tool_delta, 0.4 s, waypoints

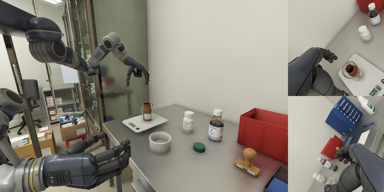R -85 187 292, 54 0 84, 84 0 -54, 70, tips 15 4 124, 21 89 125, 4 89 125, -12 90 121, -28 92 108. L -38 106 697, 0 100 0, -95 0 -30, 88, tips 15 5 124, 24 -98 126, 6 -98 126, -10 -40 66, -21 -39 59. Camera 344, -1 25 97, 100 3 0

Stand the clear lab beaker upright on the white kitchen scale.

done
